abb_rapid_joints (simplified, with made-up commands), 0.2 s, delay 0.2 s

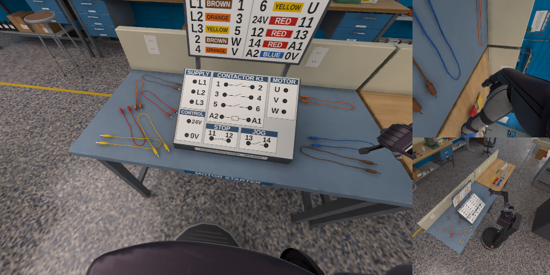R joints 87 74 -114 77 27 -51 38, 480 -620 122, -17 -73 -66, 98 -22 0, 52, tips 13 -5 105, 13 83 106, 5 37 62, -9 33 55, -18 33 50. Torso joints 722. Base. Head 6 55. Camera 122 4 583, 57 7 -82, 11 -99 0
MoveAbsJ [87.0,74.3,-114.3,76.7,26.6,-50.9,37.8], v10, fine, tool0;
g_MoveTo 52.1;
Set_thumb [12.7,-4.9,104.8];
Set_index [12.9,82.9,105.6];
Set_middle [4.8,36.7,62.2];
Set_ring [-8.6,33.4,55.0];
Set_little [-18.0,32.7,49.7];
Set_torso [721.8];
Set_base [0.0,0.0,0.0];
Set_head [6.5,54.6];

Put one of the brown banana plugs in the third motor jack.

MoveAbsJ [75.5,68.1,-114.4,67.5,21.0,-44.8,49.9], v300, fine, tool0;
g_MoveTo 34.4;
Set_thumb [12.8,6.0,104.2];
Set_index [13.0,71.0,105.0];
Set_middle [5.1,36.7,62.8];
Set_ring [-8.5,34.1,56.0];
Set_little [-17.8,32.7,50.4];
